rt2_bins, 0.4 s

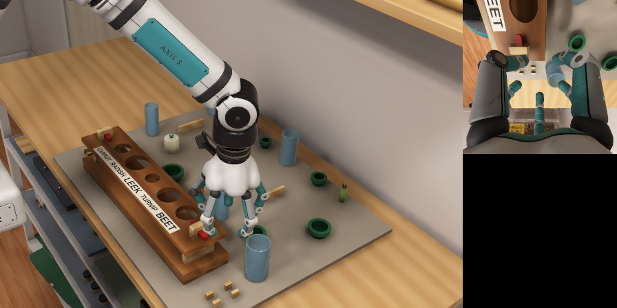R 490 -258 1010, 0 4 -100, 59 -81 -3, 72, tips 0 -43 147, 43 -14 147, 26 36 147, -26 36 147, -43 -14 147. Base. Camera 3 -905 1729, 49 65 -58, 82 -58 4

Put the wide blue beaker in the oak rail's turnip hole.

0 161 98 107 121 129 122 136 128 128 128 128 128 128 128 128 128 128 128 128 128 128 128 128 128 128
